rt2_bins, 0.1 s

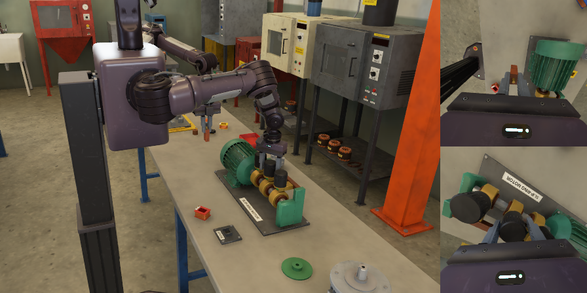R 546 3 182, 0 0 -100, -58 82 0, 56. L 377 263 272, 0 0 -100, 100 0 0, 15. Base. Camera -99 -1091 850, 34 84 -42, 93 -36 1

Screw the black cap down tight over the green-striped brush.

0 128 127 128 128 126 170 136 128 128 128 128 128 128 237 128 128 128
